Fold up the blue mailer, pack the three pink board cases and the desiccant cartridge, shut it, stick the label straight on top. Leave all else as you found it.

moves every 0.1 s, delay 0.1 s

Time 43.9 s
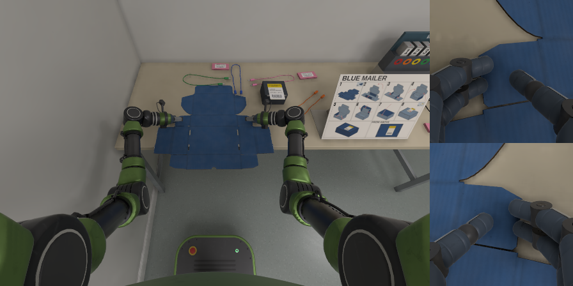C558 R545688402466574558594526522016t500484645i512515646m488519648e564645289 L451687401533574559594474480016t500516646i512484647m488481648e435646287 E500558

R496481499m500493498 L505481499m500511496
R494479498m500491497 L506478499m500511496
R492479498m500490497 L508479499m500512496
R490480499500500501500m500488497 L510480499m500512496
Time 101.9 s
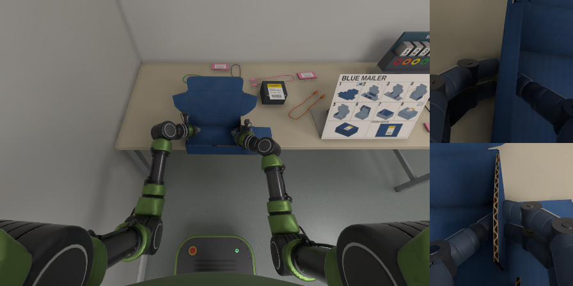C558 R530686385495556582600502505000t500493644i512507646m488507645e554657254 L468688386497578562600501503003t500512643i512492644m488491644e446655266 E500558

hold
Lt500480490i500513494m500515493
hold
Lt500479489i500515494m500516493
hold
Lt500477488i500516493m500517492
hold
R499505497501500500500t500512494i500487494m500489495 Lt500479489i500514493m500515493
R501503496498500500500t500501500i500499500m500499500 Lt500483492i500511495m500512495
R502500495496501500500t500498500i500501500m500501500 L499501500502500499500t500486494i500509496m500510496
R503497493494501500500t500498500i500503500m500502500 L500500501507502499500t500488495i500507497m500508496
R504494493492502499500t500500499i500500499m500500499 L500499502511503499500t500489496i500506498m500507497
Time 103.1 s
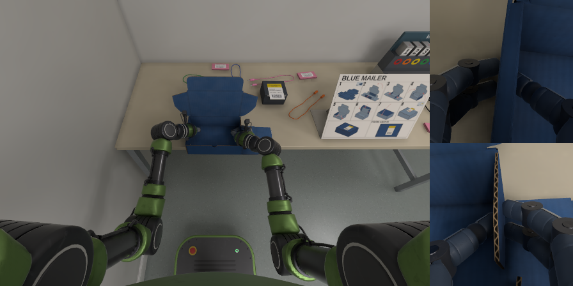C558 R530686384496559581600502504001t500491645i512509647m488508646e554657254 L468688386498578563600500503004t500512643i512492644m488491644e446655265 E500558

R504491493491502499500t500499500i500502500m500501500 L500497502515504500500t500490497i500505498
R505490494491502499500t500492500i500508500m500509500 L500499502514503500500t500491497m500506498
R505490494491503499500t500488500i500509500m500512500 L500503501t500492497
R505491494491503499500t500491500i500508500m500510500 L500509501
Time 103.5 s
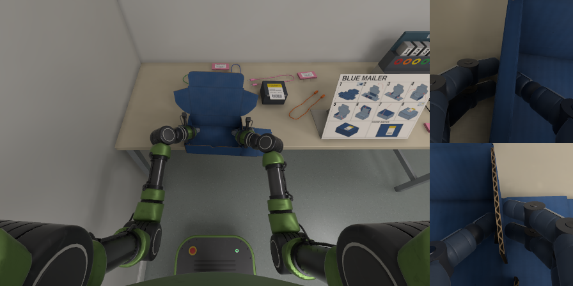C558 R531684382498566575600501502009t500487645i512513646m488513646e554656255 L468687387500569572600500500004t500512644i512490645m488490644e445656261 E500558

R505492495490503499500t500493501i500507501m500507501 L500514501t500493497i500505498m500506498
R504492490491502499500t500494501i500507500m500506501 L500518501
R503493481i500506500 L500522501i500504499m500505499
R502494471t500494500i500506500m500505500 L500522500
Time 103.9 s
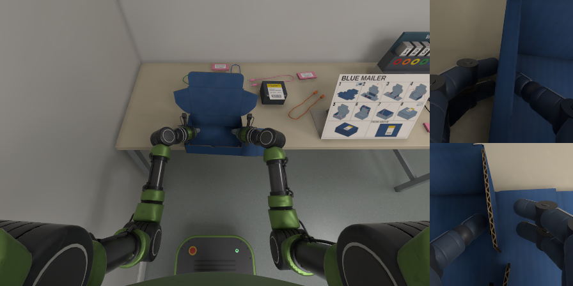C558 R533682380500573568600500499028t500477645i512522647m488522646e554656257 L468688388500570571600500500005t500512644i512490645m488490645e445655263 E500558

R501495465m500504500 Li500504498
R493496470t500494500i500506500m500506500 L500519499t500492497i500505498m500506498
R481497481
R469499492t500494500i500506500m500506500
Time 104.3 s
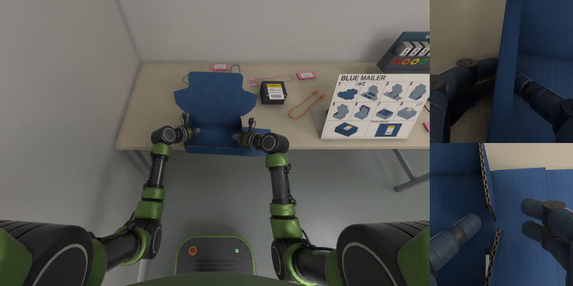C558 R532680371501574567600500499040t500471645i512528647m488528646e554657249 L468689388499572570600501501005t500512643i512490645m488489645e445655264 E500558

R461500498
R466498499t500494500i500506500m500506500 L500516500506502499500
R479492497499500501500 L500511501504502499500
R493485494t500494500i500506500m500506500 L500507502502502499500
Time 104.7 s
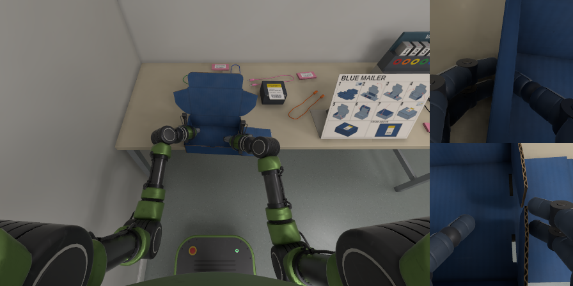C558 R522679369501574567600500499051t500465645i512534647m488534646e554657249 L468689388499572569600501500005t500512643i512490645m488489645e445655264 E500558

R502479491498501502500 L500502503501501499500
R507477489497501503500t500494500i500506500m500506500 L500498504499501499500t500497499i500502499m500503499
R511476487496502504500 L500494505497500499500t500501500i500501500m500501500
R516479485495502505500t500494500i500506500m500506500 L501492503496500501500t500502500i500499500m500499500
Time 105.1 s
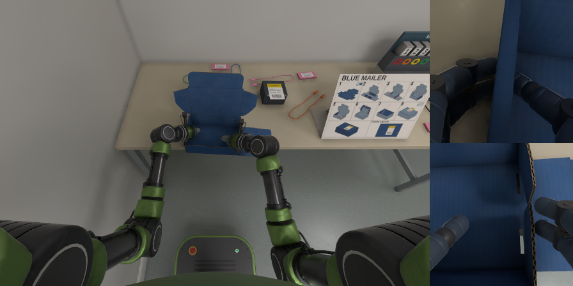C558 R523673365500576565600502498063t500459645i512539647m488539646e554657248 L468689388500574567600500499005t500512644i512489645m488489646e446655265 E500558

R522482483494503506500 L503491498495498502500t500503500i500497500m500497500
R527487481492503507500t500494500i500506500m500506500 L505492493495498504500t500500499i500499500m500499500
R530491480491504508500i500505500 L505494491495497505500t500501500i500498500m500498500
R533496481490504509500t500494500i500506500m500506500 L506496491495496505500t500508501i500491501m500491500
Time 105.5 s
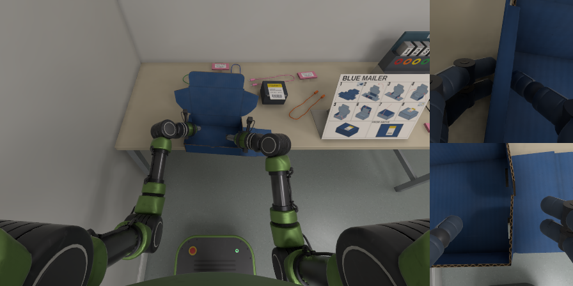C558 R529668360496580560600508495075t500453646i512545647m488545647e555657245 L469687387498577563600502501010t500514643i512487645m488487646e446654266 E500558

R535501482490504509500 L506497491495496505500t500510502i500489501m500489501
R537506483490504510500t500494500i500506500m500506500 L506497491494496505500t500509502i500490501
R538509484489504510500t500496500 L505497491494496506500t500509501i500491501m500491501
R538512484489505510500t500494500i500506500m500506500 L505496491494496506500t500508500i500492500m500493500
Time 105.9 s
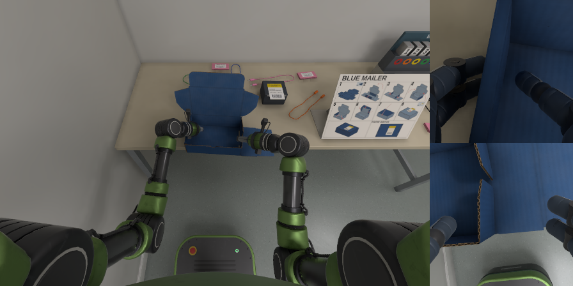C558 R540669355490585551598518489087t500447646i512551647m488551647e555657244 L471686385491581558600508504029t500524645i512477646m488477647e448654267 E500558

R539514484489505510500t500496500 L505497490494496506500t500508500i500492500m500492500
R539517484489505510500t500494500i500506500m500506500 L506497490494496505500t500506500i500494500
R540520484489504510500 L505497490494496505500t500506500i500494500m500494500
R540522485489504510500t500494500i500506500m500506500 L505497491494496505500t500507500i500493500m500493500
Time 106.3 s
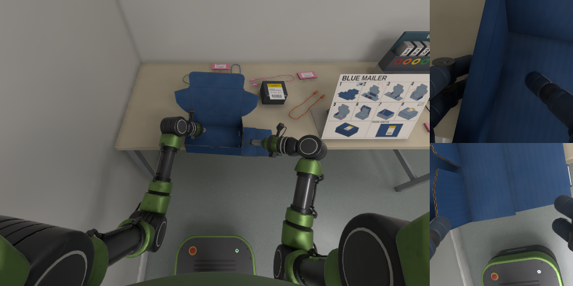C558 R552673350483589542595527482098t500441646i512557647m488557647e555657245 L472685382484584552599515508046t500532645i512469647m488469647e449654268 E500558

R540525486489504509500 L505497491494496505500t500506500i500494500m500494500
R539526487489505509500t500494500i500506500m500506500 L505500492495497505500
R539528487489505509500t500496500 L503503494
R538531488490505509500t500495500i500506500m500506500 L501507497
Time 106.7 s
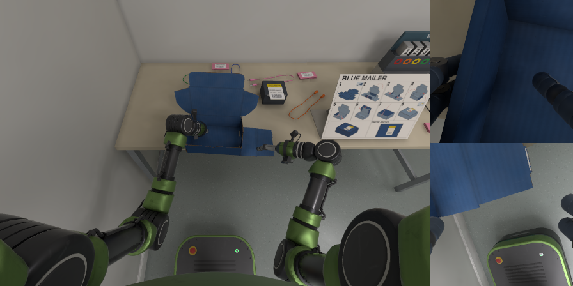C558 R564681346475591532590534474111t500435646i512563647m488563647e557657248 L474685379477585547597520510058t500539645i512463647m488463647e450653269 E500558

R536533489490504509500 L500510498i500499500m500499500
R533537491491504508500t500495500i500506500m500506500 L500511499
R530539493491503507500 L500511499
R526542497493503506500t500494500i500505500m500505500 L500510499
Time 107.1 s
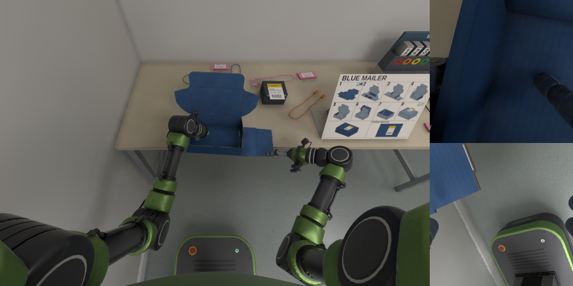C558 R575692342467591524585540466123t500430646i512570647m488570647e560656253 L474687379476586546597522510060t500539645i512462646m488461647e450653269 E500558

R521545501494502505500t500496500
R514540508496502504500m500502500 Lm500502500
R507527515497501502500 Lt500502501m500503500
R501513521 Lm500504500
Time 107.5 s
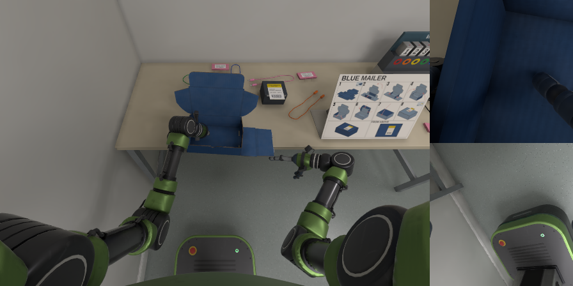C558 R581705343462590519582543462126t500425646i512574647m488574647e565655259 L474688380477586546597521510059t500537645i512462646m488459646e450653270 E500558

R498504525 Lt500503501
R497501522 Lm500505500
Lt500504501
Lm500505501
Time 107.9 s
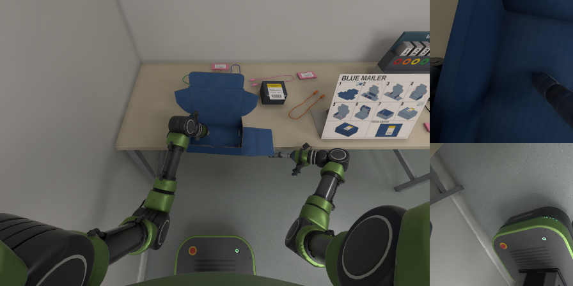C558 R581707350462591518582542461126t500425646i512574647m488574647e568654264 L474688380477586546597521510059t500537645i512462646m488460646e450653270 E500558

Lt500505501m500505501
R499499501 Lm500505501
Lt500505501
Lt500505501
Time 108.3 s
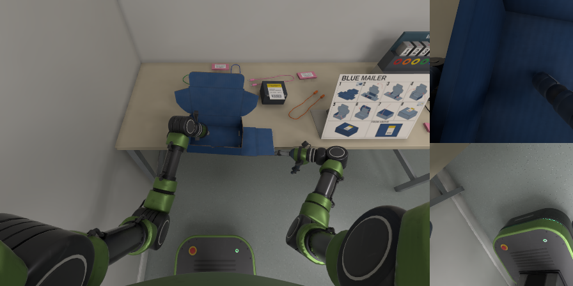C558 R581707351462591518582542461126t500425646i512574647m488574647e568654264 L474688380477586546597521510059t500538645i512462646m488461647e450653270 E500558

Lm500505500
Lt500506501
R500499499
hold
Rt500499499
hold
Lt500507500
hold
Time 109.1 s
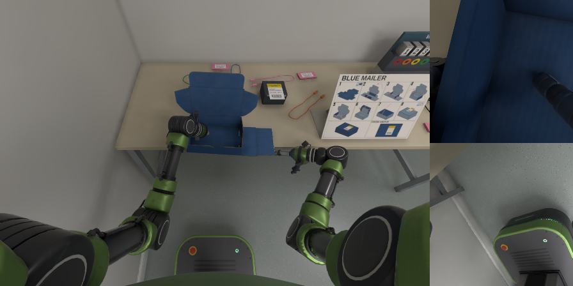C558 R581707351462591518582542461126t500425645i512574647m488574647e568654264 L474688380477586546597521510058t500538646i512462646m488463647e450653270 E500558

hold
R497499492500503500500t500500501 Lt500507501
R495497486500506500500 Lm500503500
R496484486
R498470493
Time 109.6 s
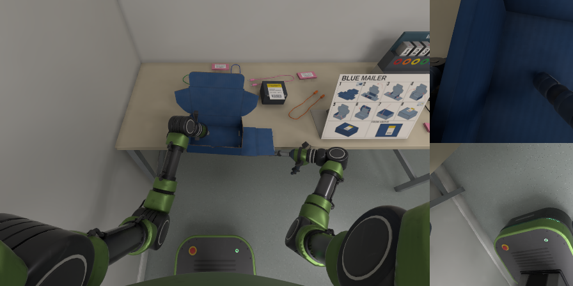C558 R580706349462591519580542458126t500425646i512574647m488574647e565655260 L474688380477586546597521510059t500538645i512462646m488463647e450653270 E500558

R498457499 Lt500508501
R495452502t500500499
R490451504
R485452506501499500500t500500499m500499500 Lm500502501
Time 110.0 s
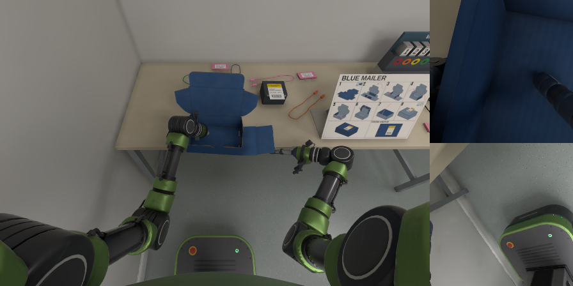C558 R579694348463591520580542457126t500426646i512574647m488574647e565655259 L474688380477586546597521510059t500538645i512462646m488463646e450653270 E500558

R481456512504496500500t500505502i500496502m500495502
R477459518507493500500t500512504i500490503m500490503
R474464523509491499500t500521505i500482504m500483504 Lm500503500
R470467525510490499500t500521504i500482504m500482504 Lt500508501
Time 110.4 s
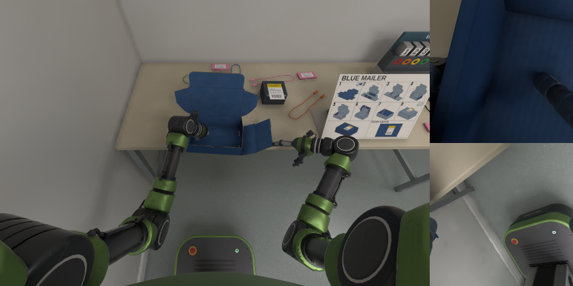C558 R574681352463590523582544462116t500435649i512568649m488568649e565655262 L474688380477586546597521510059t500539646i512462646m488462647e450653270 E500558

R467471525510490498500t500527501i500478503m500478503
R464474525511490498500t500519499i500484501m500484501
R461478524511490498500t500515497i500486499m500486499 Lt500509500
R459481524511491498500t500506497i500492498m500492498 Lm500502500
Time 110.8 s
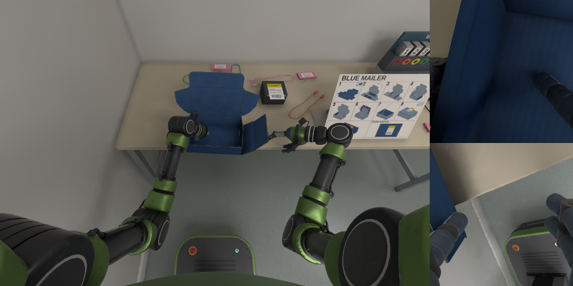C558 R564672360462588528586545476064t500464651i512545652m488545652e564654266 L474688380477586546597520510059t500539646i512462646m488463647e450653270 E500558

R457485523511492498500t500484494i500504495m500504495
R456489523511493498500t500483494i500503496m500503496
R456493522511493498500t500474494i500512497m500512497 Lt500509501m500501500
R457497520510493498500t500486496i500503499m500503499
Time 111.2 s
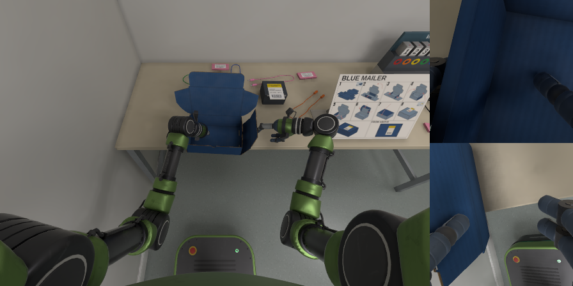C558 R551667367461585535589545489071t500455645i512543648m488543647e562654268 L474688380477586546597520510059t500539645i512462646m488463647e450653270 E500558

R462501515508494498500t500482496i500510499m500510499
R467504510506495498500t500490498i500504499m500504499
R472506506504496498500t500489499i500507499m500507499
R475509504503496499500t500496501i500501500m500501500
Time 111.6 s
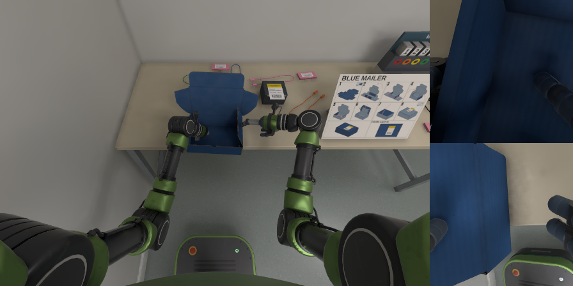C558 R540667372461583539590543498095t500439641i512552647m488552646e560654269 L474688380477586546597520510059t500539645i512462646m488462647e450653270 E500558

R478511503502497498500t500499502 Lm500501499
R480512502502497498500t500509503i500496500m500496500
R483512502501498497500t500516503i500493500m500493500
R485511502501499497500t500526502i500486500m500485500 Lm500501500
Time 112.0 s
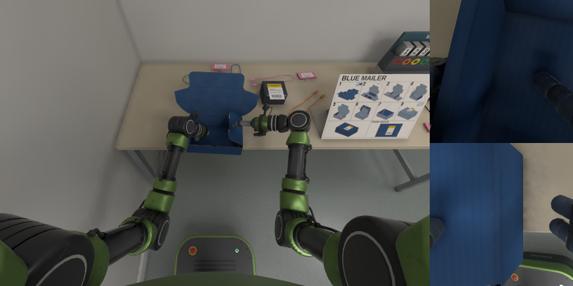C558 R533670373461583540591542503094t500440644i512551647m488551646e558654269 L474688380477586546597520510059t500539645i512462646m488462646e450653270 E500558

R487512502501499496500t500535498i500478499m500477499
R489512502501500495500t500536494i500475497m500474497
R491512502501500494500t500495500i500504500m500504500 Lm500501501
R493511503502501494500t500487502i500507501m500508501 Lt500510501
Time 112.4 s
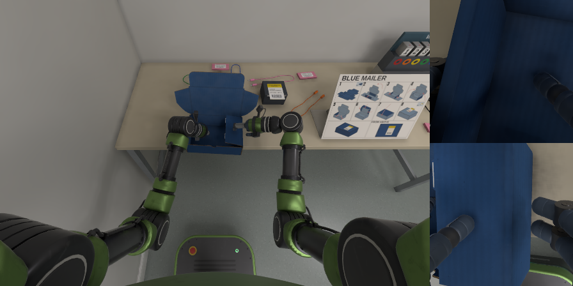C558 R529673374463584540592538504035t500475642i512528645m488527645e557654269 L474688380477586547597520510060t500539645i512462646m488462646e450653270 E500558

R495509504503503493500t500478503i500512501m500513501
R496508505504505492500t500490501i500501500m500502500
R497507505505506490500
R497506505505506490500t500501500i500496500m500496500
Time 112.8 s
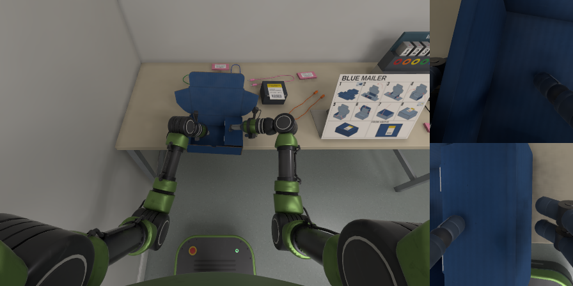C558 R527676375471585544595531502067t500455646i512539647m488539646e556654267 L474688380477586546597520510060t500539646i512462646m488461647e450653270 E500558

R498506506505506490500t500504500
R498506506505506490500t500509500i500495500m500495500
R498506506506506490500t500504500i500499500m500499500 Lm500502500
R498506507506505489500t500508499i500493499m500494499
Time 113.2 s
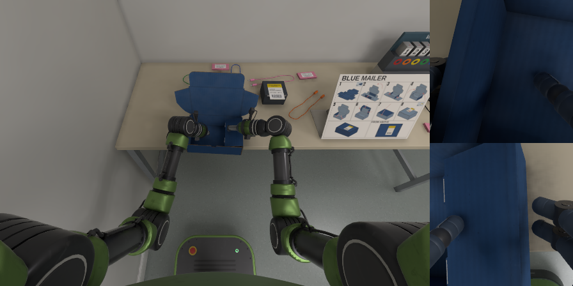C558 R527678377483585550598521497059t500459646i512535647m488535646e555655265 L474688380477586547597520510060t500539646i512462646m488462647e450653270 E500558

R500507509507504487500t500518496i500485497m500485497
R501507511507502485500t500522495i500482496m500482496
R502508511508502484500t500514497i500490498m500490498
R502507512508501483500t500511498i500488498m500487498
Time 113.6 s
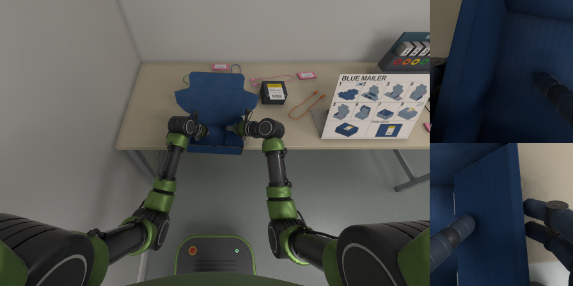C558 R527680380497583556600508494034t500473643i512524645m488525644e553655264 L474688380477586547597520510060t500539646i512462646m488462647e450653270 E500558

R501509513507500481500t500509499i500487498m500486498
R500511514506499478500t500509499i500486498m500486498
R499515515504499477500t500510498i500486497m500487497
R499516514502499477500t500510498i500485496m500487497 Lt500508500
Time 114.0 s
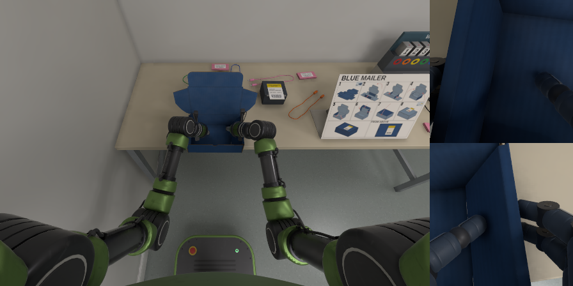C558 R528682384513577562599488494020t500480642i512518644m488517644e551655265 L474688380477585547597520511061t500541646i512462646m488463647e450654270 E500558

R499513511500500483500t500509498i500485496m500487497 Lt500507500
Rt500509498i500483494m500486496 Lt500503500i500501500m500502500
R502511504498500498500t500511497i500484495m500486496 Lt500493500i500505500m500505500
R504511504498500503500t500512496i500483494 Lt500491499m500504499
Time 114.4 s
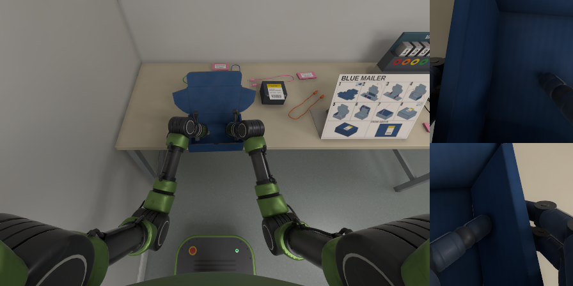C558 R528683387526572564596472494016t500483641i512518646m488516645e550654268 L474688381478585547598519511064t500544645i512463646m488464647e451654270 E500558

R505512504498500506500i500482494m500485495
R506513503497501506500t500513496m500484494 Lt500492500i500503500m500503500
R507513503497501507500t500513496i500481493 Lt500493500i500504499m500504500
R507514503497501507500t500514496m500483494
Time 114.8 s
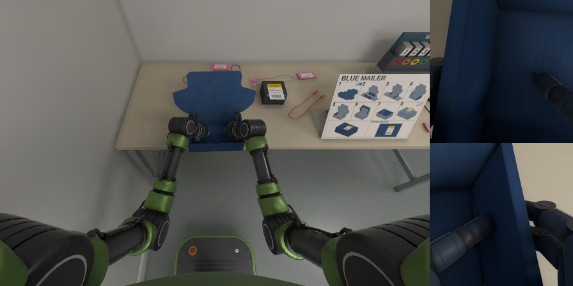C558 R529684387521575563597478494015t500484640i512517646m488516645e551654268 L475688380478585547598519511054t500538645i512467647m488467646e451654271 E500558

R508515503498500509500t500515495i500481493m500483493 Li500503500
R508517503498500512500m500482493 Lt500498500i500501500
R508518503498500514500t500516494i500481492 Lm500501500
R508519503498501515500t500517493i500481492m500482492 Lt500500501
